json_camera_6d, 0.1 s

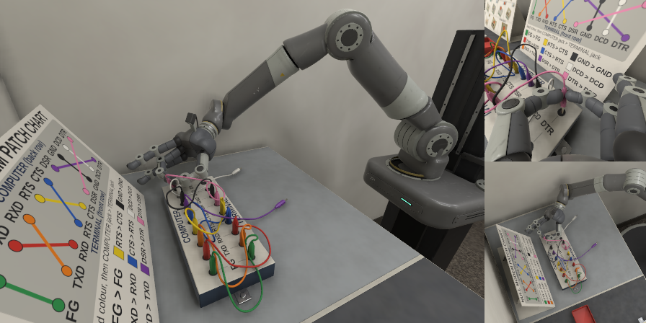R -179 47 595, -40 70 -59, -91 -23 34, 3, tips 0 -16 158, 30 95 177, 0 10 161, -30 94 176. Base. Camera 1213, 1 -89 -46
{"arm": {"position": [-0.179, 0.047, 0.595], "rotation": [-0.100, -0.677, -0.729, -0.911, -0.231, 0.340], "gripper": 0.003, "thumb": [0.000, -0.016, 0.158], "index": [0.030, 0.095, 0.177], "middle": [0.000, 0.010, 0.161], "ring": [-0.030, 0.094, 0.176]}, "base": [0.000, 0.000, 0.000]}

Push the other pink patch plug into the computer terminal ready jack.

{"arm": {"position": [-0.179, 0.051, 0.598], "rotation": [-0.102, -0.676, -0.730, -0.911, -0.231, 0.341], "gripper": 0.000, "thumb": [0.000, -0.007, 0.152], "index": [0.030, 0.094, 0.176], "middle": [0.000, -0.001, 0.155], "ring": [-0.030, 0.095, 0.176]}, "base": [0.000, 0.000, 0.000]}
